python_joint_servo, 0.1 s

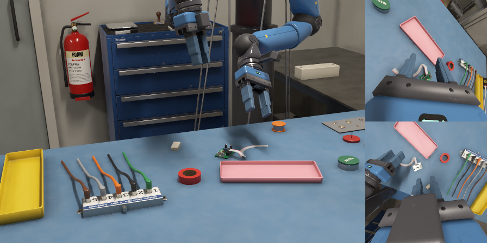R joints -40 30 92 11 -105 -42, 486 176 277, 9 31 -95, 99 -8 7, 22. L joints -10 -28 118 -42 -62 -84, 385 296 131, 57 50 -65, 82 -39 42, 51. Torso joints 786. Camera 1435 853 525, -74 -58 -34, -61 79 -3
right.servo_j([-0.698, 0.522, 1.599, 0.185, -1.841, -0.734])
right.gripper.move(0.022)
left.servo_j([-0.178, -0.487, 2.063, -0.738, -1.086, -1.469])
left.gripper.move(0.051)
torso.move(0.786)

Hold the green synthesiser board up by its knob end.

right.servo_j([-0.697, 0.521, 1.599, 0.186, -1.841, -0.731])
left.servo_j([-0.220, -0.528, 2.031, -0.803, -0.922, -1.594])
